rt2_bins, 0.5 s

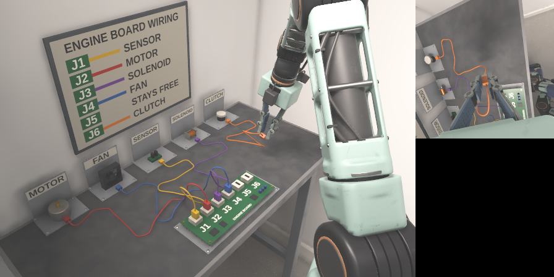R 347 -484 119, 19 -10 -98, -96 20 -21, 17. Camera 68 354 694, 41 -71 -57, -87 -49 -1

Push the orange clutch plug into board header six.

0 127 172 128 198 132 134 255
